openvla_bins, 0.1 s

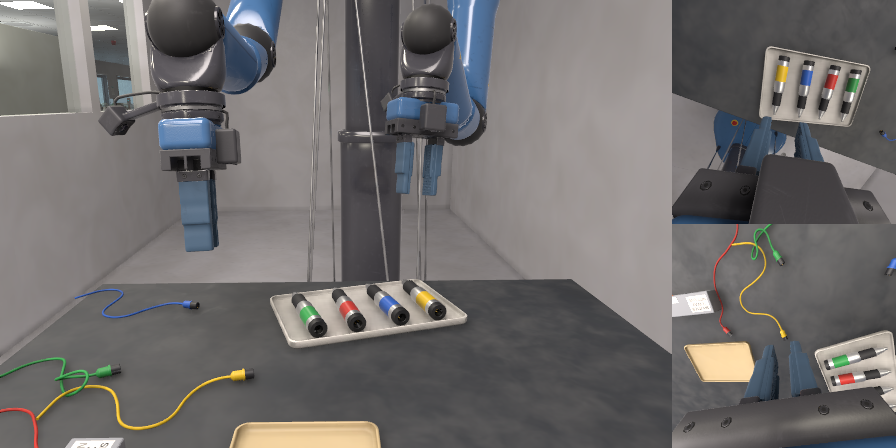R -145 15 542, 5 99 10, -5 -9 99, 18. L 119 -55 740, -7 100 7, -96 -5 -28, 32. Camera 1158, -1 -97 -24

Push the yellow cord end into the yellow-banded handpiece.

134 129 122 126 115 128 49 128 128 128 128 128 128 86
